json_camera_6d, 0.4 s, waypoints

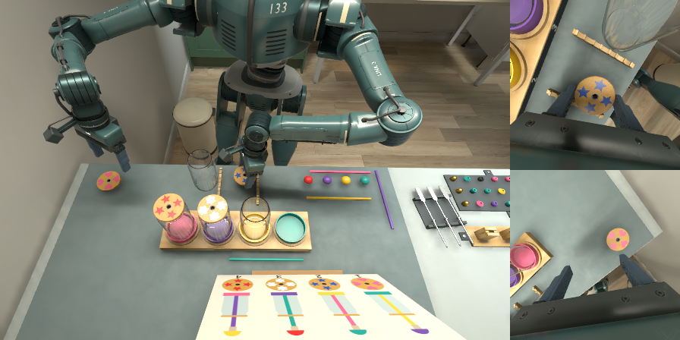R -378 -28 674, -10 66 75, -88 -41 24, 86. L -30 13 788, -19 56 80, -26 -82 51, 68. Base. Camera 726, 2 -53 -84
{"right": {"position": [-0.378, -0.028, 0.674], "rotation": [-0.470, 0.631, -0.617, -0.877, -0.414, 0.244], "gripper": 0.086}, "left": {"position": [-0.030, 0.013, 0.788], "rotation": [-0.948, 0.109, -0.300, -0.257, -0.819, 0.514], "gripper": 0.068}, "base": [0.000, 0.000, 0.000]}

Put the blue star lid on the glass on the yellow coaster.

{"right": {"position": [-0.377, -0.029, 0.674], "rotation": [-0.470, 0.631, -0.618, -0.877, -0.414, 0.244], "gripper": 0.086}, "left": {"position": [-0.023, -0.026, 0.674], "rotation": [-0.920, 0.180, -0.347, -0.344, -0.795, 0.499], "gripper": 0.057}, "base": [0.000, 0.000, 0.000]}
